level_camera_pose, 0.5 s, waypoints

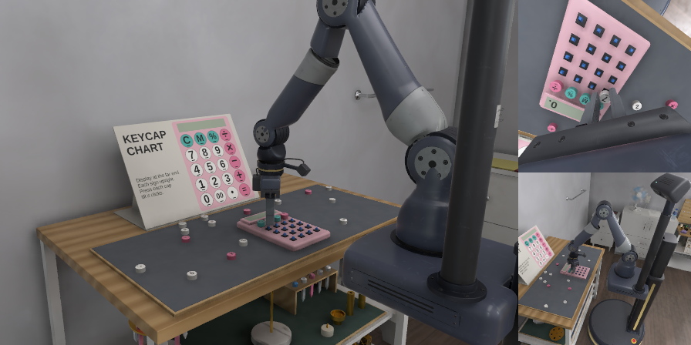R 32 416 1098, 0 100 0, -4 0 -100, 20. Base. Camera 474, 0 26 97, 100 -1 0
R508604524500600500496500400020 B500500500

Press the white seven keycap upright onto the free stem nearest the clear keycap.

R508609524500600500495500400000
